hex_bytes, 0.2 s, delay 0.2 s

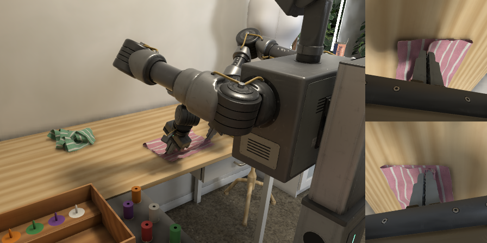R 141 573 1222, -30 87 39, 58 49 -65, 2. L -31 572 1072, -30 87 39, -58 -49 65, 3. Base. Camera 1392, 1 39 92, 100 -4 0

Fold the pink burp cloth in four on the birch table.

800800800800800800FFF7F87F4800800800800F3D800800800
